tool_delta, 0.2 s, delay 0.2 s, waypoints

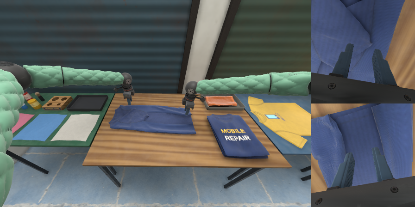R 231 598 580, 0 100 -1, -5 -1 -100, 31. L -210 595 687, 0 100 0, 4 0 100, 34. Base. Head 0 41. Camera 1517, 0 67 75, 100 0 0

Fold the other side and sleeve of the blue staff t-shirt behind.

R453520517498500503500 L425501517501499506496 E500500
